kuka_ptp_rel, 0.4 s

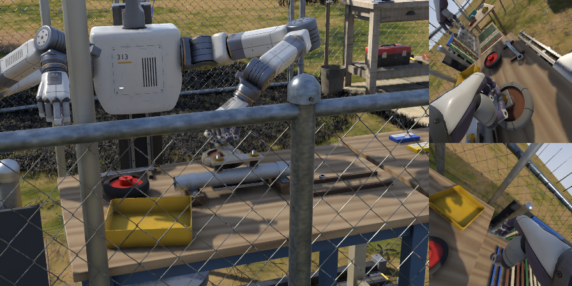R joints 82 44 -57 102 -121 95 -132, 604 -209 222, 0 0 -100, 100 -1 0, 48, tips 15 15 124, 24 78 125, 6 79 125, -10 40 66, -21 39 60. L joints 117 62 -122 110 126 -51 -49, 470 211 103, -1 1 -100, -16 99 1, 5, tips 18 -33 106, 18 -61 108, 6 -44 64, -10 -41 57, -22 -41 52. Torso joints 594. Base. Camera 2090 -86 651, -94 16 -31, 17 98 -2

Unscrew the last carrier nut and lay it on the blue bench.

R: PTP_REL {A1 0.04, A2 -0.05, A3 -0.02, A4 0.02, A5 -0.01, A6 0.06, A7 0.04}
R: GRIP(48.6)
L: PTP_REL {A1 7.56, A2 2.96, A3 -7.11, A4 11.81, A5 -33.26, A6 7.88, A7 54.40}
L: GRIP(0.0)
L: SET_ring({ring_x -0.9, ring_y -1.4, ring_z -1.0})
L: SET_little({little_x -0.6, little_y -1.7, little_z -1.5})
